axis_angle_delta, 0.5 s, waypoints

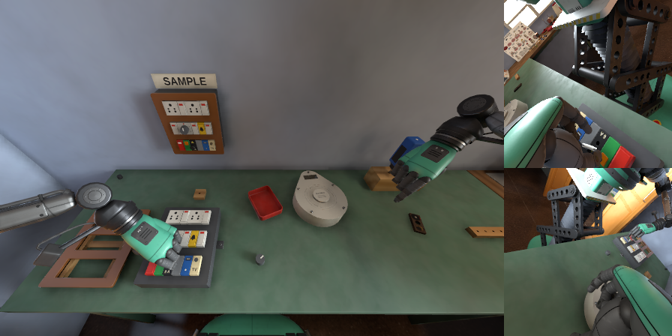R 416 -420 174, -2 -2 -100, -51 86 -1, 43, tips 15 7 125, 15 87 125, 7 44 74, -10 40 66, -22 39 59. L 273 216 78, 1 0 -100, 42 91 1, 15, tips 15 -26 125, 15 -68 126, 7 -43 74, -10 -40 66, -21 -39 60. Base. Head 0 38. Camera 133 0 538, 72 0 -70, 0 -100 0

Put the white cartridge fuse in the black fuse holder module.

right position: 0.0 0.0 0.0; gripper: 4.3; thumb: 0.0 0.0 0.0; index: 0.0 0.0 0.0; middle: 0.0 0.0 0.0; ring: 0.0 0.1 -0.1; little: 0.0 0.0 0.0
left position: -0.1 0.0 2.2; gripper: 1.5; thumb: 0.0 0.0 0.0; index: 0.0 0.0 0.0; middle: 0.0 0.0 0.0; ring: 0.0 -0.1 -0.1; little: 0.0 0.0 0.0
base: 0.0 0.0 0.0
